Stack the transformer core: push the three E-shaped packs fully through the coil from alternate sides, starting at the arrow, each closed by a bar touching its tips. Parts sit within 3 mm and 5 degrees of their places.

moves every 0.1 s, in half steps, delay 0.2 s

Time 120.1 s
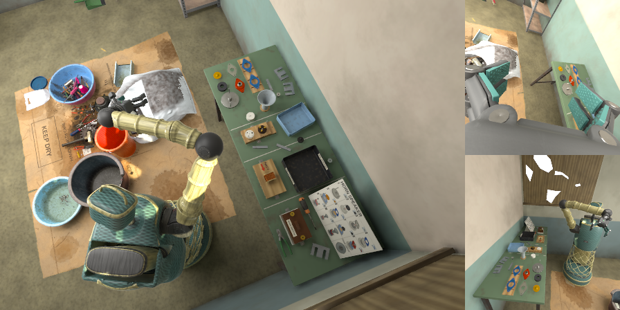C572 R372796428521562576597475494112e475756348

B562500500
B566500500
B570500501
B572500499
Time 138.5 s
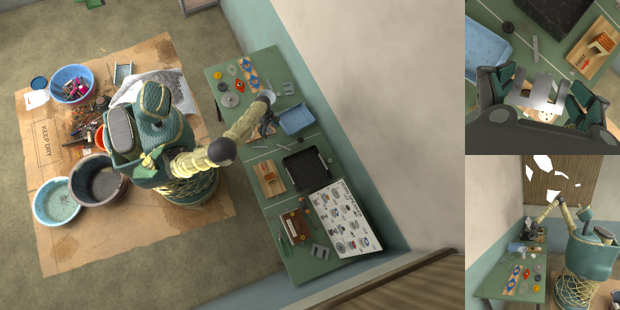C572 R551863401525593472425501434097e486745330

R483514379498530502500
R486526389498528500500
R488542408498524500500
R488556424500520502500
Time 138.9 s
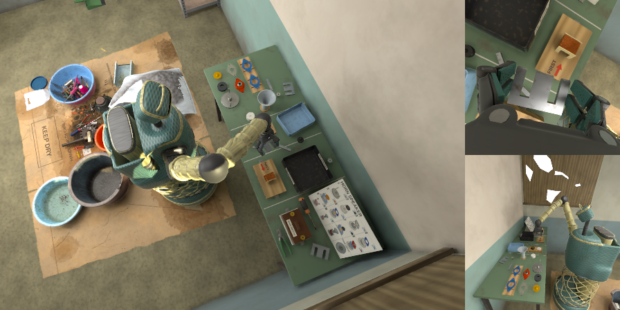C572 R548865378519593468414500450097e480745317

R491566442500514502500
R493570459500510500500
R493568475498506500500
R496560485498504500500
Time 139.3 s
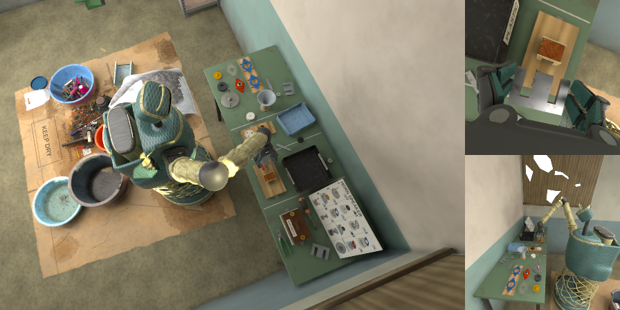C572 R546880361514593466407500462097e482748311

R497548494
R498538498
R498526500
R498516502
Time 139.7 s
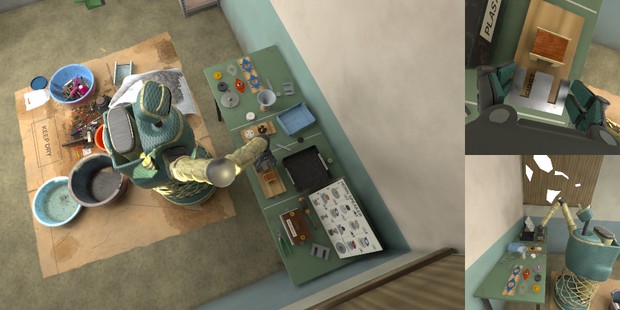C572 R545890359513593465407500464097e487750315

R498508502
hold
R500498500
hold
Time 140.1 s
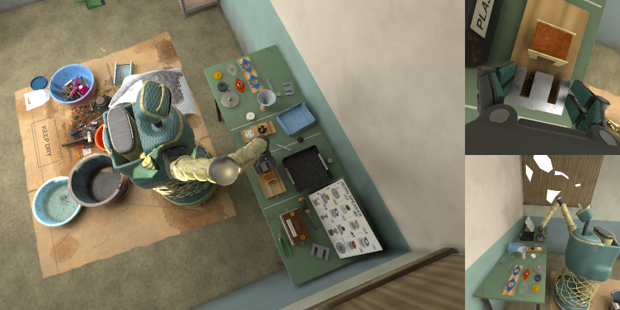C572 R545894359513593465407500464097e490751316

hold
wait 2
R498500504
hold
hold
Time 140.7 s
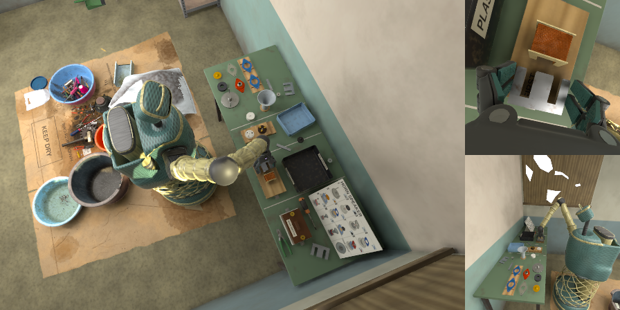C572 R545893359513593465407500464097e490751316

hold
R505504495502502500500
R510510487
R515516480502502500500
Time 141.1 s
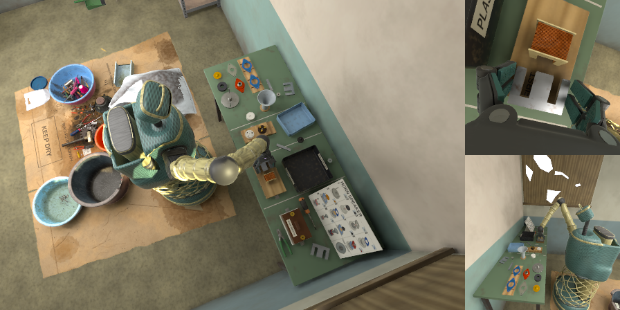C572 R546894359513593465406500465097e490751316

R515518476
R513512477500502500500
R509504481
R506500483500500500500
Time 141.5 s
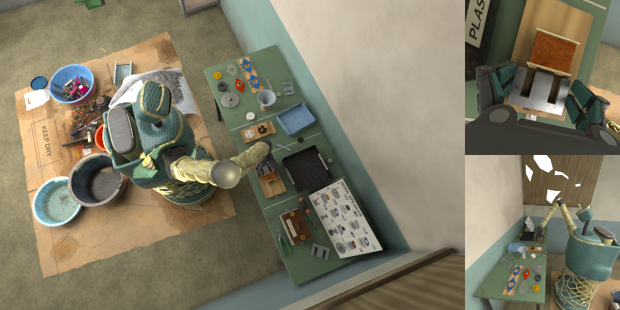C572 R549897354513593466406500466097e492753314

R507500481
R506500483
R506500487
hold
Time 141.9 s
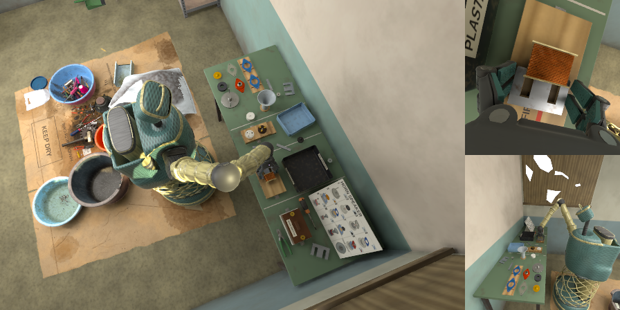C572 R550897350512593466406500466097e491754310

hold
hold
R503500492
R506500487
R507500481
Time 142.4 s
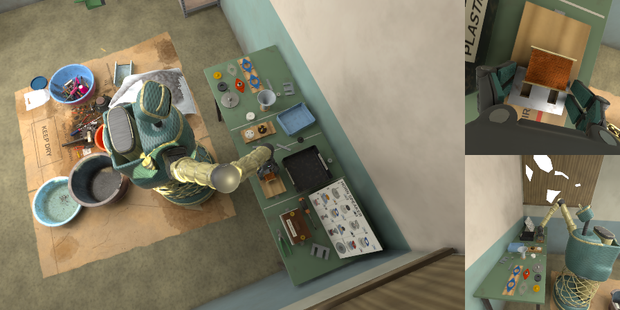C572 R551897349512593466406500466097e491755309

R509500479
R509500479498500500500
R507500479
R506500483
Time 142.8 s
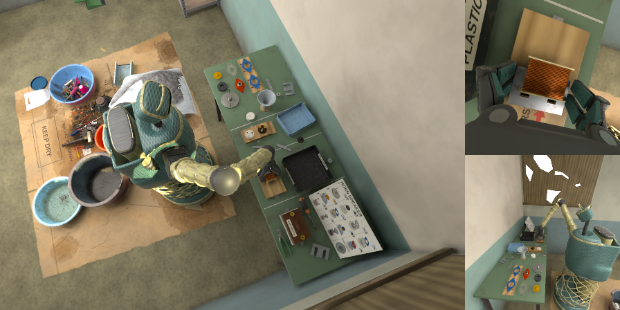C572 R552897345512593466406500466097e491755307

R504500488
hold
R501500496
hold
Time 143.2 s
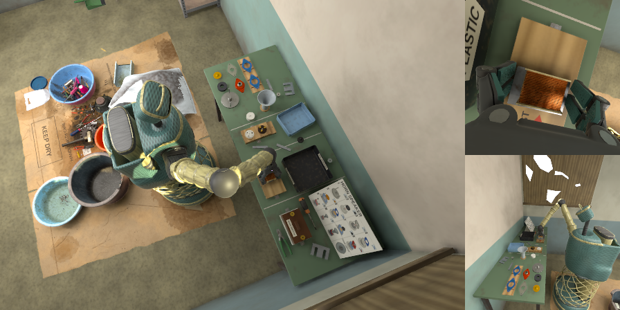C572 R553897342512593466406500466097e490756305

hold
R500502498498502498515
R500502500
hold
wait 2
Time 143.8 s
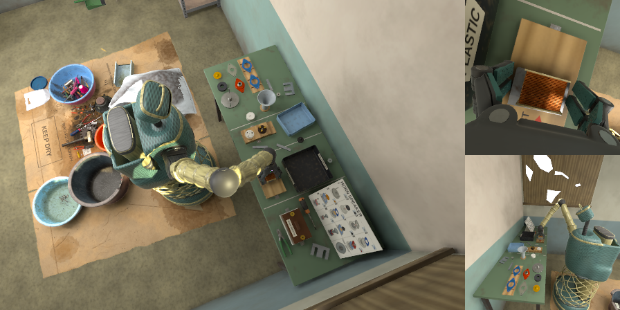C572 R553897342513593465406500466112e490755306

hold
hold
R500490502
R499476504
R499454506500498500500
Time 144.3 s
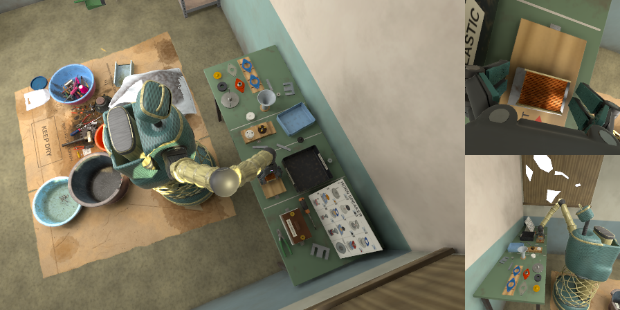C572 R553896342513593465406500466112e490755306

R500438512500496500500
R501426522498494500500
R504424535498492500500
R507428555498486500500
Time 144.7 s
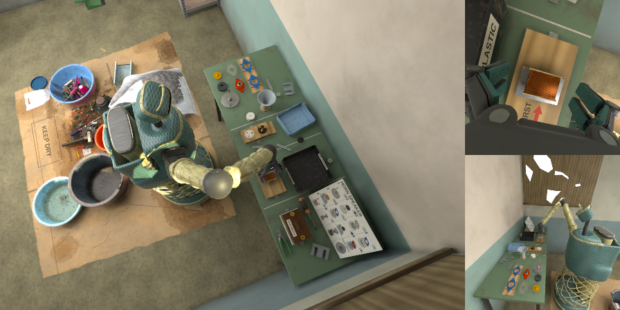C572 R553884345514593465407500464112e482751304

R507438573496480499500e483482522
R508454596496476498500
R510470612496472498500
R510484622496468498500
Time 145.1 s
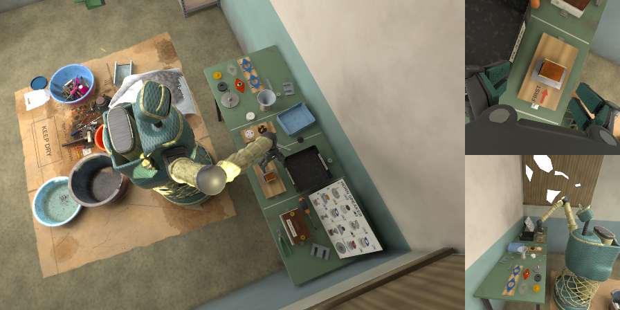C572 R554870358519592465412500453112e478747307

R510496628496466498500
R511502633499466496500
R509504634499466496500
R509502634499464496500
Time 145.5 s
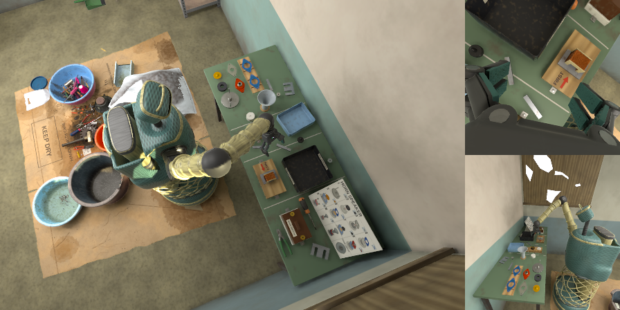C572 R557867389530590468428500431112e485745328

R509502634499464496500
R509502632501466496500
R509502634501466496500
R509502634501464496500
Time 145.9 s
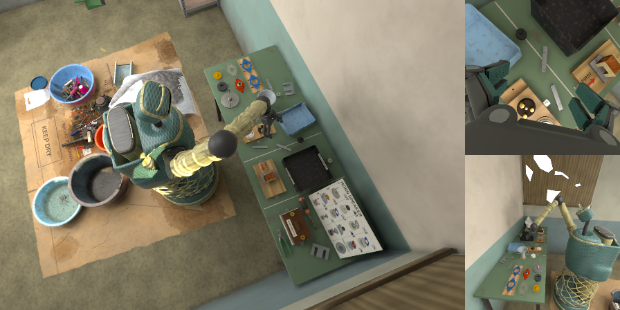C572 R559867418539588475448499415112e490746346

R509504634501464494500
R507504634501464494500
R507502634501464494500
R507502634501466494500
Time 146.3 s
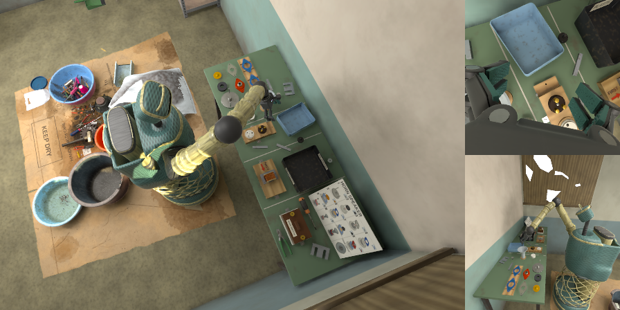C572 R561867443547587484469499405112e494749359

R507502636501466494500
R507502636501464494500
R507504636503464494500
R507504634503464494500
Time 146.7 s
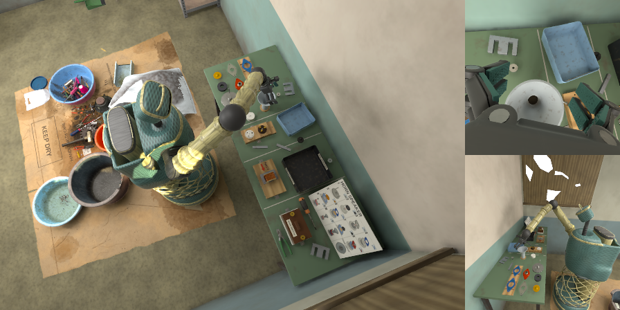C572 R562866477553585498497499400112e500757379

R505506630503466494500
R505518618505470495500e512538560
R506534598505474495500
R503556567502480496500
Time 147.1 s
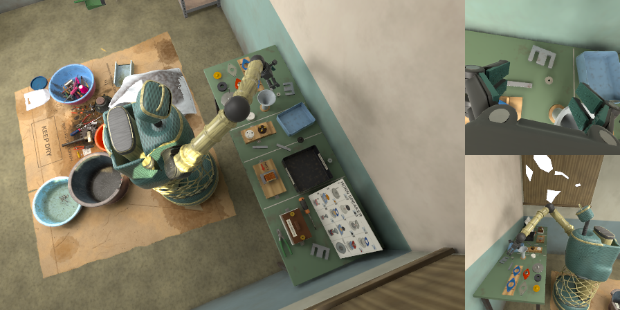C572 R564868504554583511522499402112e504767394

R501572540502488498500
R502574518502494498500
R501568504
R500556500
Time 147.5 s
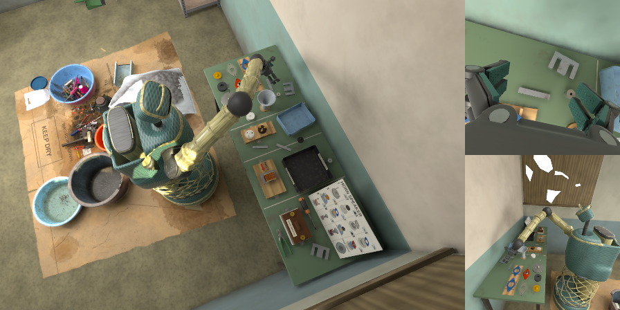C572 R564879515554583517531500405112e507774401

R500544500
R500530498
R498520498
hold
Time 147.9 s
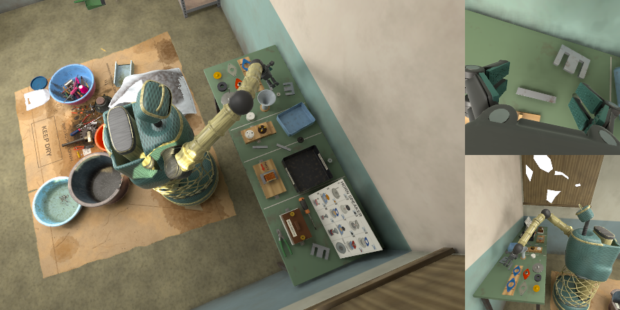C572 R564890515554582518532500405112e509779406

R500504500
hold
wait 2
R498510500
R498520500
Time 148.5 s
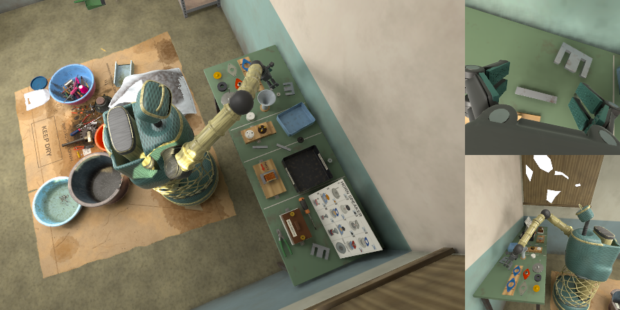C572 R564891515554582518531500405112e509779407

R500534498
R500542498e498510514
R498540500
R498532500
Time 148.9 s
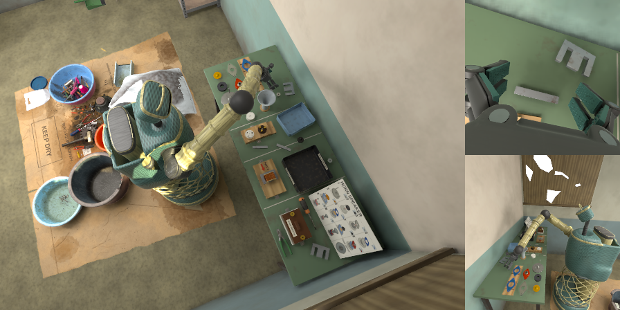C572 R564895515554582518532500405112e509781408

R500522500
R500516500
hold
hold
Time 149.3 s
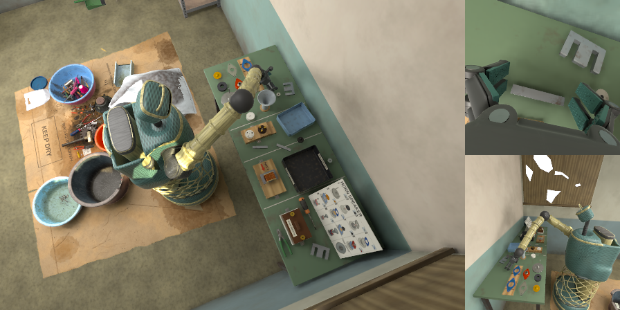C572 R564902515554582518532500405112e509784411

hold
hold
R500502500500500500471
hold
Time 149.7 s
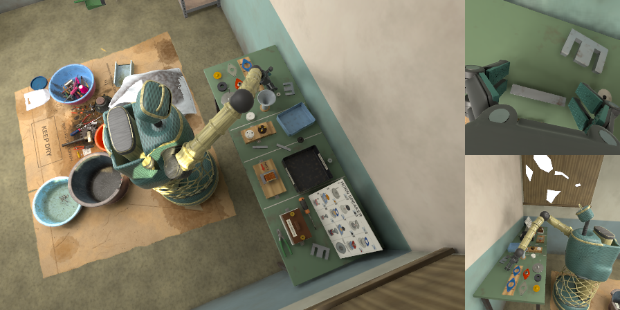C572 R564903515554582518531500405112e509784411

hold
hold
hold
hold
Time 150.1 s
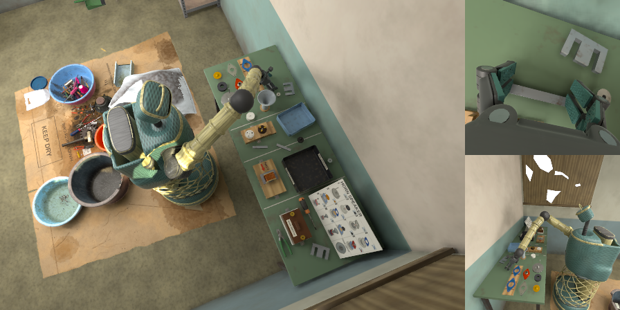C572 R564903515554582518532500405097e509784411

R500492500
R500478500
R500456500
R500436500
R500426500
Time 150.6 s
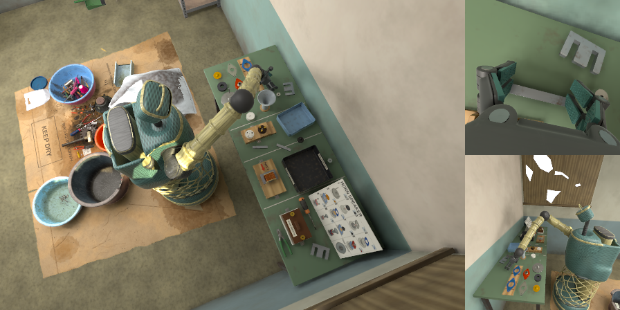C572 R564901515554582518532500405097e509783410

R500424500
R500424500
R501422496e486464470
R500422486500504500500
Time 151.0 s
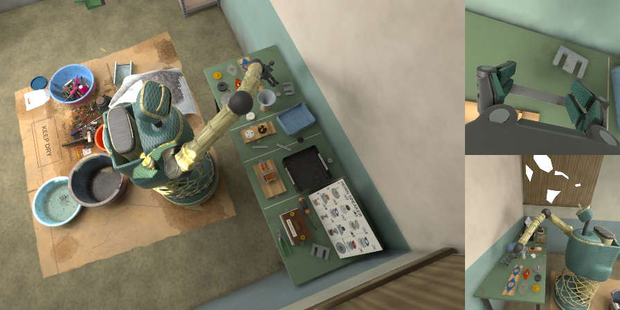C572 R564885515554582518532500405097e508777404

R500424470500508500500
R499442441500514500500
R499460415500520500500
R500480391500526500500
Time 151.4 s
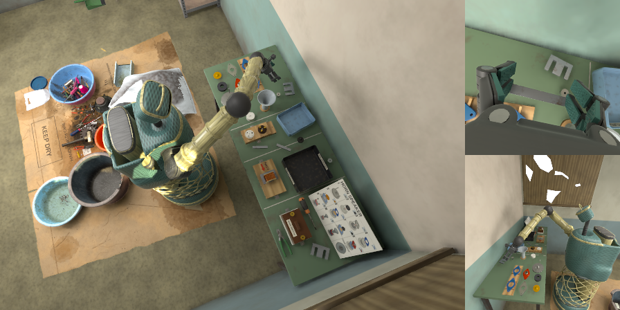C572 R564866510555582516528500404097e504766394

R500494377498530502500
R501502369498532502500e472454438
R499504367498532500500
R497504367498532500500
